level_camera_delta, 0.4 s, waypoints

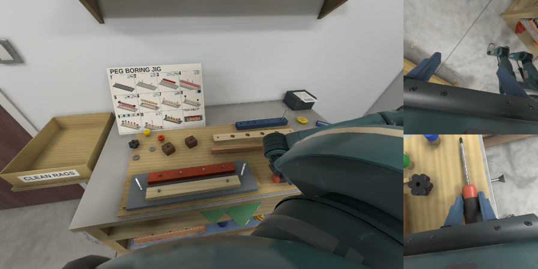R 316 474 309, 57 82 10, 17 0 -99, 30. L -558 213 -189, 0 100 0, 81 0 59, 110. Base. Head -36 42. Camera 502, 0 67 74, 100 0 0

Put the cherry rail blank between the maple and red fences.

R500500500500500500511 L500500500 B500500500
